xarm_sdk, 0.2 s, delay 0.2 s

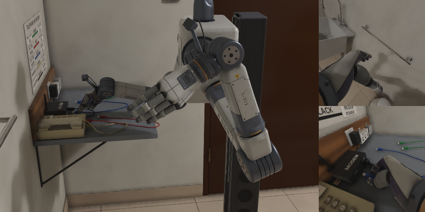R 587 -358 811, 64 9 -76, 13 -99 0, 3, tips 16 34 124, 16 59 125, 7 44 64, -10 43 57, -22 41 52. L 241 502 1167, 72 -39 -57, -43 -90 8, 96, tips 15 12 123, 21 -106 124, 4 -106 125, -13 -107 122, -28 -104 102. Base. Camera 202 1430 1499, 0 -94 -35, -100 0 -2
right.set_servo_cartesian([587.1, -358.3, 811.2, 179.9, -40.3, 7.8])
right.set_gripper_position(23)
right.move_thumb(15.7, 34.1, 124.1)
right.move_index(15.9, 59.2, 125.0)
right.move_middle(6.6, 44.3, 63.7)
right.move_ring(-10.0, 43.0, 57.2)
right.move_little(-22.0, 41.4, 52.1)
left.set_servo_cartesian([241.4, 502.0, 1167.1, 172.1, -54.5, -19.2])
left.set_gripper_position(850)
left.move_thumb(15.0, 12.0, 123.1)
left.move_index(21.1, -105.6, 124.2)
left.move_middle(4.0, -106.2, 125.3)
left.move_ring(-12.6, -106.9, 121.5)
left.move_little(-28.1, -104.4, 102.2)
base.move(0.0, 0.0, 0.0)

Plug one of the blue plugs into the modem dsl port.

right.set_servo_cartesian([600.8, -354.5, 807.2, 179.9, -40.3, 7.3])
right.set_gripper_position(0)
right.move_thumb(15.7, 37.1, 123.1)
right.move_index(16.6, 54.6, 124.1)
right.move_middle(6.6, 44.3, 65.7)
right.move_ring(-10.0, 41.7, 59.4)
right.move_little(-21.1, 40.4, 53.1)
left.set_servo_cartesian([241.8, 501.6, 1167.4, 172.2, -54.5, -19.2])
base.move(0.0, 0.1, 0.0)
